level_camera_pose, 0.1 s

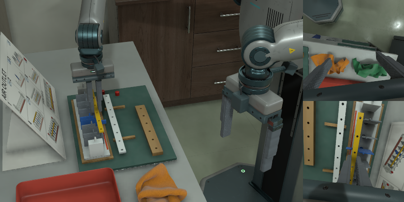R -187 864 1211, 0 100 0, -97 0 -24, 13. L 211 680 793, 0 100 0, 52 0 -86, 128. Base. Camera 958, 0 57 82, 100 0 0
R453716553500600500403500476013 L553670448500600500552500414128 B500500500

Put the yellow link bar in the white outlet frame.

R453716553500600500403500476000
